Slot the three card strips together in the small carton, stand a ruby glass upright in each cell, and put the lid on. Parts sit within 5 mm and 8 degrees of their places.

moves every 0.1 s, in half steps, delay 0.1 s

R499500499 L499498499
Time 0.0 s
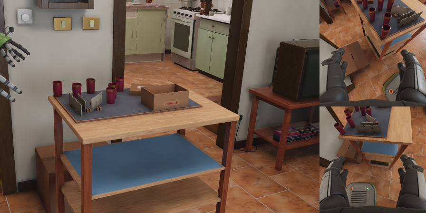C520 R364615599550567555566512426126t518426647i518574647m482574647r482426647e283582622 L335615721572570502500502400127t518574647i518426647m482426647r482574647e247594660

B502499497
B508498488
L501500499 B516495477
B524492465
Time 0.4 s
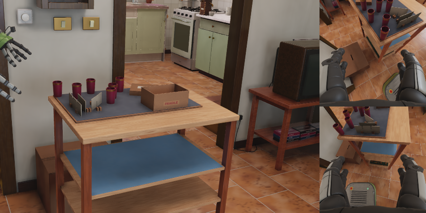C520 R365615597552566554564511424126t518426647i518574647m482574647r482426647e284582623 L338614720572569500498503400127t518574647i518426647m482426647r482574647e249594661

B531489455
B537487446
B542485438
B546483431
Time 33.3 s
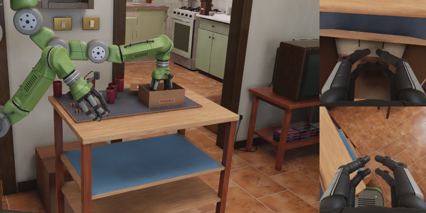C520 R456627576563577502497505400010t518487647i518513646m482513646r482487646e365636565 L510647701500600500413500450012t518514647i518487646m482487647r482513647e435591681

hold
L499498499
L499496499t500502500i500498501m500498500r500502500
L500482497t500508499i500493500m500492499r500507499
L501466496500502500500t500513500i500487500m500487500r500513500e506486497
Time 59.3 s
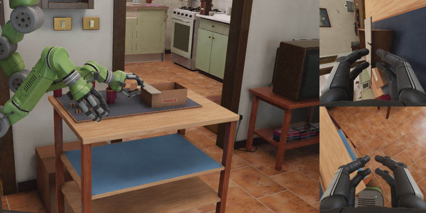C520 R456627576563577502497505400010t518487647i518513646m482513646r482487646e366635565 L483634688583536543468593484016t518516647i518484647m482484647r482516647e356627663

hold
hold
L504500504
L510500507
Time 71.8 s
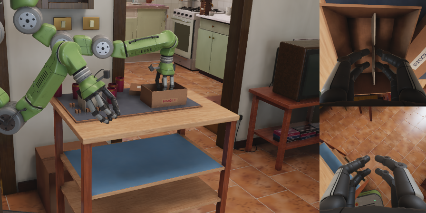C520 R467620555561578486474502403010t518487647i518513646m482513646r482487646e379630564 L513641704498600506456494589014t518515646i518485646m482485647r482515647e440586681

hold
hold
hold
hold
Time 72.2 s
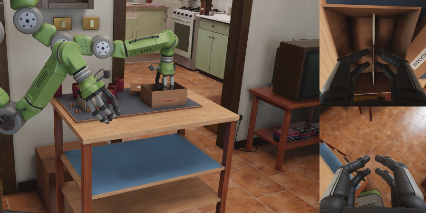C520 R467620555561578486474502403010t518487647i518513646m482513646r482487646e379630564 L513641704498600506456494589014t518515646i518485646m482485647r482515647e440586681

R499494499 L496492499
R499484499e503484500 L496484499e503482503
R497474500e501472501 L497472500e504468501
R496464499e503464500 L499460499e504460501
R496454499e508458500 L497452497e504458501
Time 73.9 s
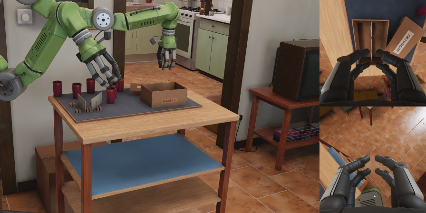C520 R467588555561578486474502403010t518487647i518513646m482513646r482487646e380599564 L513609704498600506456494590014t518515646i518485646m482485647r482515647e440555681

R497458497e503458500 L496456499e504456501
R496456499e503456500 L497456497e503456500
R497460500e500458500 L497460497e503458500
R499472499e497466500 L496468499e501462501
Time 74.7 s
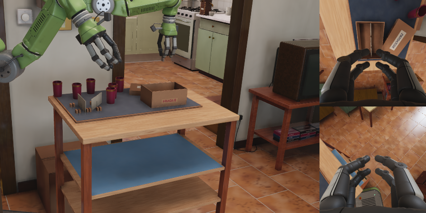C520 R467575555561578486474502403010t518487647i518513646m482513646r482487646e379585564 L513595704498600506456494590014t518515646i518485646m482485647r482515647e440540681

hold
hold
L483496495500510500500i500501500m500501500r500498499
L469498486501524501500t500496499i500506498m500506498r500493498
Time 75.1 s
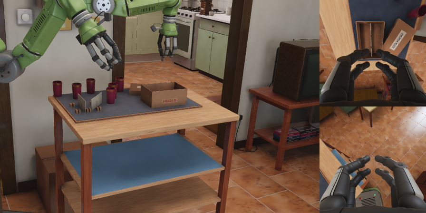C520 R467575555561578486474502403010t518487647i518513646m482513646r482487646e379585564 L513595704498600506456494590014t518515646i518485646m482485647r482515647e440540681

L450500480504538504500t500498500i500502500m500501500r500498500
L436498474504550504500t500497499i500504498m500505498r500496498
L424500469506560506500t500501501i500499501m500498501r500502501
L419502466507566507500
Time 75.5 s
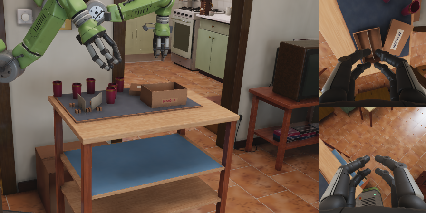C520 R467575555561578486474502403010t518487647i518513646m482513646r482487646e379585564 L504595701498600509482491598009t518512646i518488646m482488646r482511646e431550678

Re503502500 L416504466509568508500m500498501e429536470
Re503502500 L417508468509566511500e424522469
L419510466509566511500
L419512466509566511500
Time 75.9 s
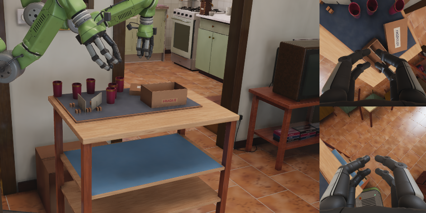C520 R467575555561578486474502403010t518487647i518513646m482513646r482487646e379585564 L486596694500599516531485594011t518513647i518487646m482487646r482513647e414559671

L420514468507566513500
L420516470507562513500
L423520470509560514500
L426524470509560514500
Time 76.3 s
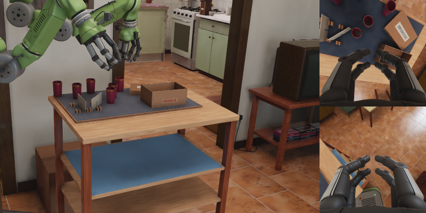C520 R467575555561578486474502403010t518487647i518513646m482513646r482487646e379585564 L469599687502598522572484567011t518513647i518487647m482487646r482513647e397568666

L429528473509556514500
R499498501 L433530474507554513500
L437534476507550513500
L443538478509546511500
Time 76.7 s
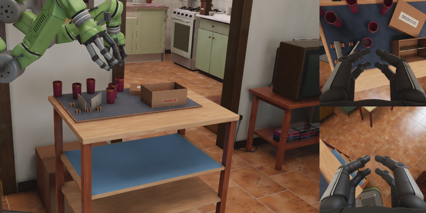C520 R467575555561578486474502403010t518487647i518513646m482513646r482487646e380585564 L454605681504596527595488529011t518513647i518487647m482487646r482513647e381577663

L449540481507540510500
L453542482506536511500
L462546485506532508500
L467548488504526507500
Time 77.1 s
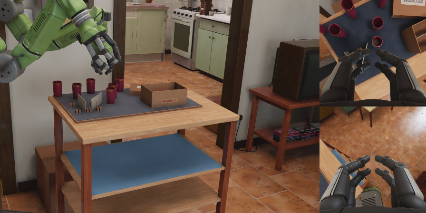C520 R467575555561578486474502403010t518487647i518513646m482513646r482487646e380585564 L443613677506595531600495497011t518513647i518487647m482487646r482513647e369585662

L473548491503520506500
L480548492501516504500
L486546495503510503500
L490544499501506501500
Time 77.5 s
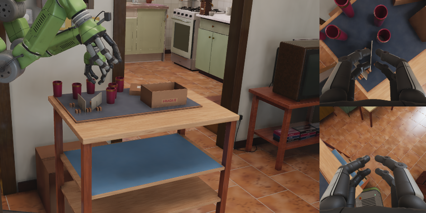C520 R467575555561578486474502403010t518487647i518513646m482513646r482487646e380585564 L437624674508594533598499480011t518513647i518487647m482487646r482513647e360591663

L494538500
L496528499500502500500
L497516497
L499508499
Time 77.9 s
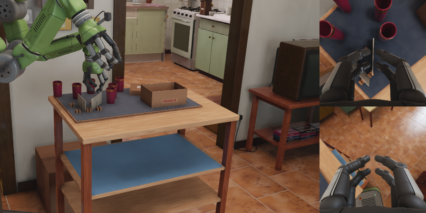C520 R467575555561578486474502403010t518487647i518513646m482513646r482487646e380585564 L436632674508594534597500477011t518513647i518487647m482487646r482513647e357592664

hold
hold
hold
hold
L499508501
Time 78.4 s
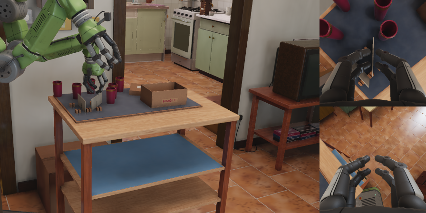C520 R467575555561578486474502403010t518487647i518513646m482513646r482487646e380585564 L436634674508594534597500477011t518513647i518487647m482487646r482513647e357592664

L500516503500498500500
L499520501
L499522499
L499522499
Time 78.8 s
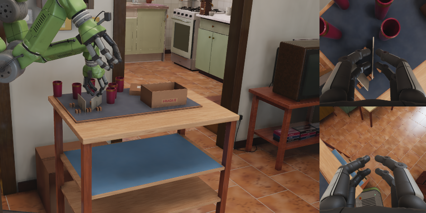C520 R468575555561578486474502403010t518487647i518513646m482513646r482487646e380585564 L436637674507594534597501477011t518513647i518487647m482487646r482513647e357593664

L500522500
L497520500
L497518500
hold
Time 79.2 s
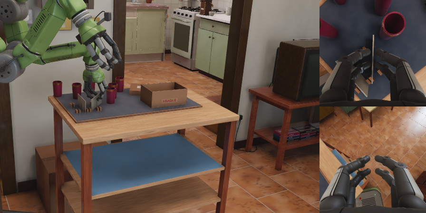C520 R467575555561578486474502403010t518487647i518513646m482513646r482487646e380585564 L436642674507594534597500477011t518513647i518487647m482487646r482513647e356593664

hold
hold
Lt500494500i500505500m500505500r500495500
L497500500
Lt500494500i500505500m500505500r500494500
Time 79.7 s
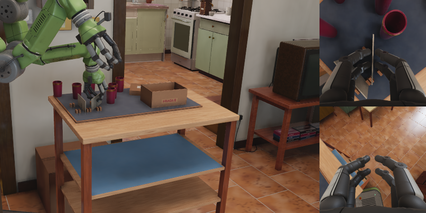C520 R467575555561578486474502403010t518487647i518513646m482513646r482487646e380585564 L436643674507594534597500477006t518510647i518489647m482489647r482511647e356593664

Lt500495500i500505500m500505500r500494500
L499490501t500495498i500507497m500506497r500493497
L499476501t500486492i500520489m500520489r500480489
L501454501500496500500t500478486i500532479m500531479r500469479
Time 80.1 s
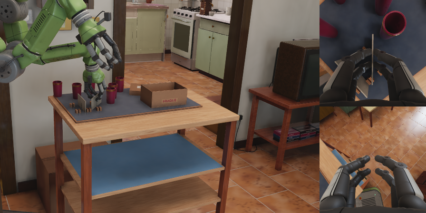C520 R467575555561578486474502403010t518487647i518513646m482513646r482487646e380585564 L436642674508594534597500477000t518507647i518492647m482492647r482507647e356593664

L507426501500490500500t500476485i500534477m500534477r500467477
L520412505500472500500m500533478
L537416513500446500500
L551432519500430500500
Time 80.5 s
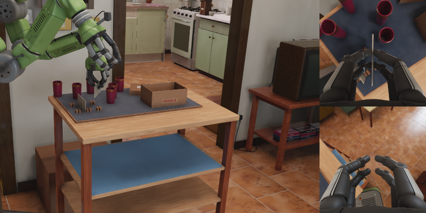C520 R467575555561578486474502403010t518487647i518513646m482513646r482487646e380585564 L439626675502594534600500493000t518505646i518493646m482493645r482506646e362591663

L557452522500424500500
L556468523500420500500
L557480524500416500500
L560488524501412499500
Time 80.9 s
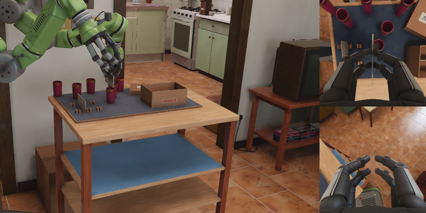C520 R468575555561578486474502403010t518487647i518513646m482513646r482487646e380585564 L451617680483594529587501549000t518505646i518493646m482493645r482506646e384576662

L561494526501410499500
L561498526501410499500
Re500502500 L561500526500410500500e591420535
L558500526500410500500e586430541
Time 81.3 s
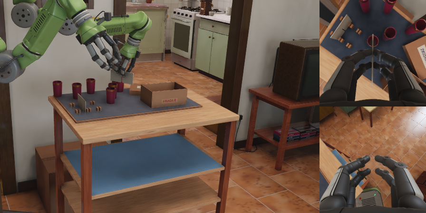C520 R467575555561578486474502403010t518487647i518513646m482513646r482487646e380585564 L465616685467594512536500593000t518505646i518493646m482493645r482506646e406561667

L560500527500410497500e574458544
Re506502500 L558502526501410496500e564484546
Re503498500 L558498526501410499500e555490547
L557498524501410499500
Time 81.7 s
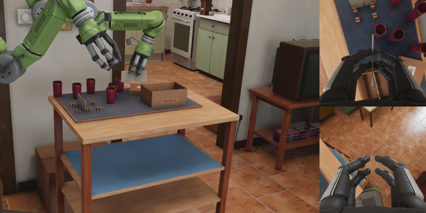C520 R468575555561578486474502403010t518487647i518513646m482513646r482487646e380585564 L479616690467594489469500595000t518505646i518493646m482493645r482506646e423549676

L558500523500410497500
L558502523500410497500
L557500524501410499500
L557500524501410499500
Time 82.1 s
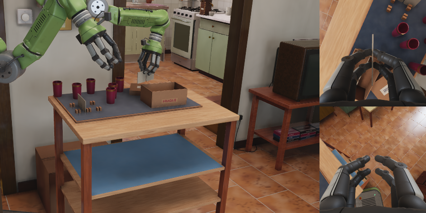C520 R467575555561578486474502403010t518487647i518513646m482513646r482487646e380585564 L492616695480594471416499554000t518505646i518493646m482493645r482506646e432543686

L557502522503410497500
L551504519503418497500
L533510512500444497500
L517516505500470497500
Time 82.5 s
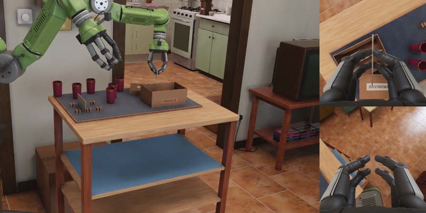C520 R467575555561578486474502403010t518487647i518513646m482513646r482487646e380585564 L505616700501594465400499495000t518505646i518493646m482493645r482506646e434540692

L506512500501486499500
L500506497
L497502497
hold
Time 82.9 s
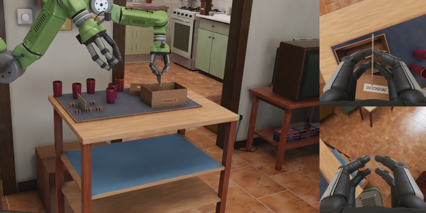C520 R468575555561578486474502403010t518487647i518513646m482513646r482487646e380585564 L506619701505594466401500485000t518505646i518493646m482493645r482506646e434541692

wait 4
L496498496
hold
hold
hold
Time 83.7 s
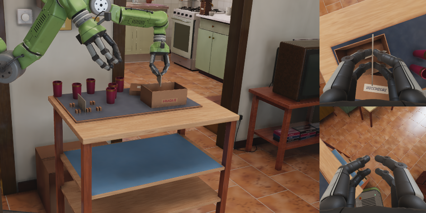C520 R468575555561578486474502403010t518487647i518513646m482513646r482487646e380585564 L506619701505594466401500486000t518505646i518493646m482493645r482506646e434542692

L494506497
L493518496e499518499
Re506500500 L494524494500496500500e494534497
L497524497501488499500
L497518497500476497500
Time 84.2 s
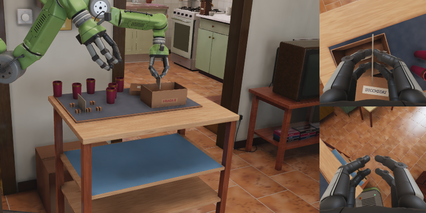C520 R467575555561578486474502403010t518487647i518513646m482513646r482487646e380585564 L506622700505594466401500484000t518505646i518493646m482493645r482506646e433546692

L496512499499468499500
L494512497500466500500
L494514497500468500500
L497520497500480500500i500534477r500469479
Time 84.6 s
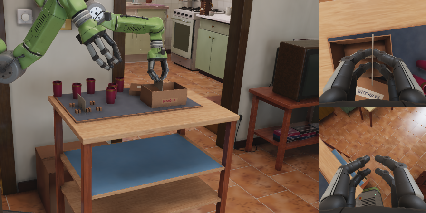C520 R467575555561578486474502403010t518487647i518513646m482513646r482487646e380585564 L506626700513594468407500464000t518505646i518493646m482493645r482506646e428551690

L499522499
L499526499501498499500
L499530499
L497534497
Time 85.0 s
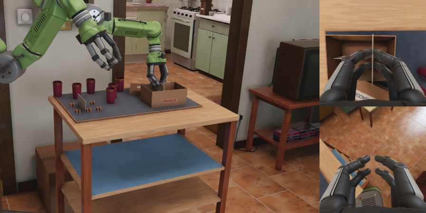C520 R468575555561578486474502403010t518487647i518513646m482513646r482487646e380585564 L506631700516594469411500455000t518505646i518493646m482493645r482506646e427554689

L494538497
L496536499
L496534499
L494538497
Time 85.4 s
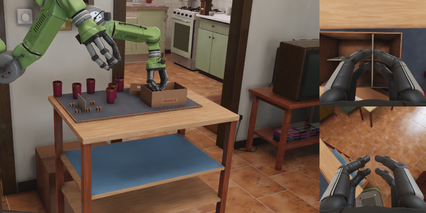C520 R467575555561578486474503403010t518487647i518513646m482513646r482487646e380585564 L506637700517594470411501455000t518505646i518493646m482494645r482506645e428556690

L491546497i500533478r500467478
L491552497
L491558497
L490558499
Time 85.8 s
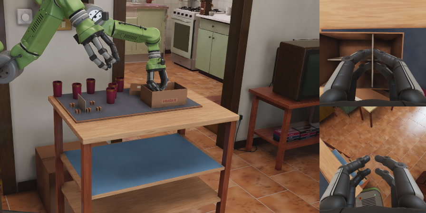C520 R466574554562577486474503403010t518487647i518513646m482513646r482487646e380585564 L507638700518594470411503455000t519505645i518493645m482495644r482507644e430555691

Li500532479m500530481r500467480
L490548496e494520497
L490542496e491520494
L491540497e496516496
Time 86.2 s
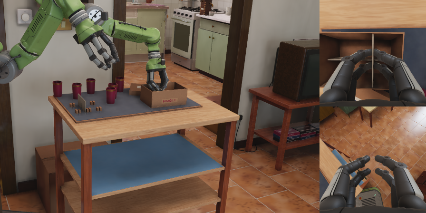C520 R466574554562577486474503403010t518487647i518513646m482513646r482487646e380585564 L507638700519594470411503455000t519506645i518494645m482495644r482507644e430555691

Le499512499
hold
hold
L491530497
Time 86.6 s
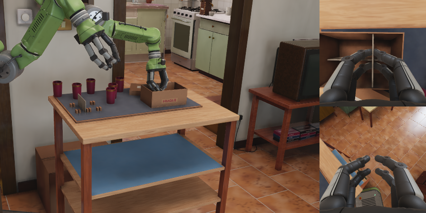C520 R466574554562578486474503403010t518487647i518513646m482513646r482487646e380585564 L507638700518594470411503455000t519506645i518494645m482495644r482507644e430556690

L490520499
L491510497e493510496
L491502497e493510496
L491496497e496506499
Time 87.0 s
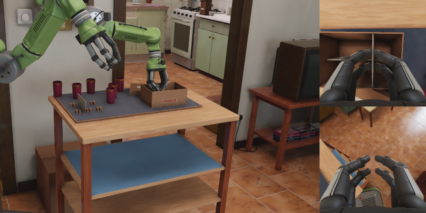C520 R467575555561578486474503403010t518487647i518513646m482513646r482487646e380585564 L507638700517594470411501455000t518506645i518494645m482495644r482507644e428557690

L491492497e499502499
Le501498501
L496494499m500532479
hold
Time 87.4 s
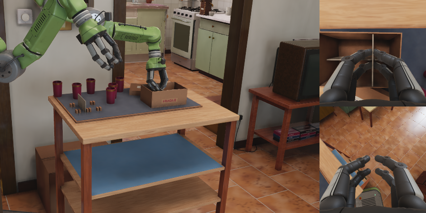C520 R468575555561578486474502403010t518487647i518513646m482513646r482487646e379585564 L506637700516594469411501455000t518506646i518494645m482494645r482506645e427558689

hold
hold
L497500500
L496504499
L496506499
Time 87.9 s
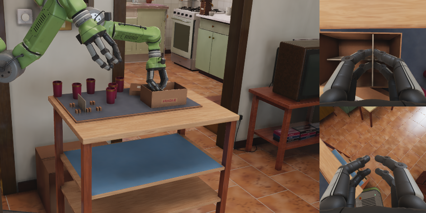C520 R468575555561578486474502403010t518487647i518513646m482513646r482487646e379585564 L506637700516594469411501455000t518506646i518494645m482494645r482507645e427557689

L496506499
L496508499
R499500499 L496512499
L496514499
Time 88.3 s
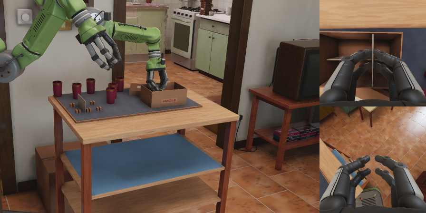C520 R467575555561578486474502403010t518487647i518513646m482513646r482487646e379585564 L506638700517594469411501455000t518506646i518494645m482494645r482507645e428557690

L496512499
hold
hold
hold
